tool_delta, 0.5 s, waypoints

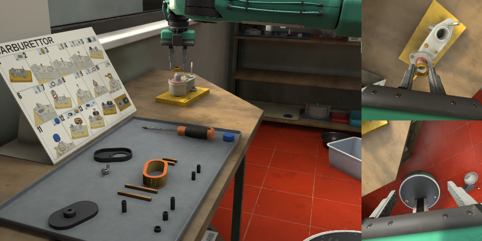R 337 145 1360, 0 100 0, 60 0 80, 110. L -8 277 1300, 0 100 0, 100 0 -8, 30. Base. Camera 404, 0 34 94, 100 -1 0

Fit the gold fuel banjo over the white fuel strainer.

R500500500 L498499500500500500471 B500500500
